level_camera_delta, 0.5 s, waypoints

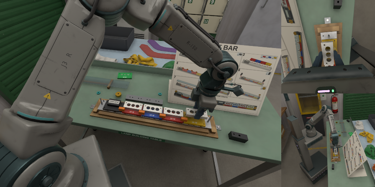R 237 436 333, 0 100 0, -19 0 -98, 35. Base. Camera 509, 1 71 71, 100 -1 0

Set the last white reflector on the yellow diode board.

R499506500501500499489 B500500500
